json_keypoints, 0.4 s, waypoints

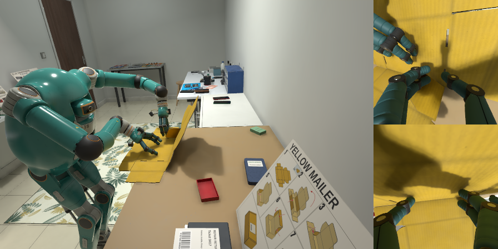R 482 -5 822, 76 9 -64, -5 100 8, 85, tips 0 -50 146, 12 52 147, -12 51 147. L 510 120 842, 9 -39 -92, 6 92 -39, 20, tips 0 19 146, 12 -19 147, -12 -17 146. Base. Camera 766 -960 1357, -11 91 -39, 99 9 -7
{"right": {"points": [390.8, -16.0, 898.6, 485.1, -57.2, 817.6, 479.6, 47.1, 825.9], "thumb": [0.0, -50.1, 145.8], "index": [11.5, 52.2, 146.9], "middle": [-11.5, 51.5, 146.6]}, "left": {"points": [499.4, 167.2, 951.6, 510.9, 138.3, 834.0, 508.6, 101.6, 849.5], "thumb": [0.0, 19.1, 145.6], "index": [11.5, -18.5, 147.2], "middle": [-11.5, -17.3, 146.2]}, "base": [0.0, 0.0, 0.000]}

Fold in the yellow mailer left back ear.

{"right": {"points": [391.0, -16.2, 936.1, 485.5, -57.3, 854.7, 479.2, 48.8, 863.7], "thumb": [0.0, -52.8, 145.5], "index": [11.5, 51.5, 146.1], "middle": [-11.5, 52.1, 146.6]}, "left": {"points": [451.7, 174.4, 991.5, 471.7, 168.7, 871.6, 469.4, 129.6, 879.8], "thumb": [0.0, 19.4, 145.7], "index": [11.5, -18.0, 146.4], "middle": [-11.5, -18.0, 146.4]}}
